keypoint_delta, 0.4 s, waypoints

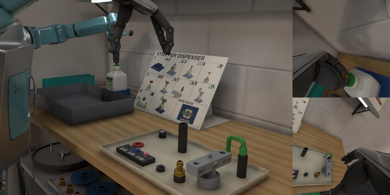R -13 47 664, 0 100 0, 100 0 9, 96, tips 15 -12 123, 21 106 124, 4 106 125. L -159 178 1593, 1 100 0, 17 0 -99, 6, tips 15 -33 125, 24 -56 126, 6 -53 124. Base. Camera 381, 0 23 97, 100 -1 0

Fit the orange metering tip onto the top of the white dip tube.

R500500501 L500506500503499479496500520t500509499i500490500m500483502 B500500500
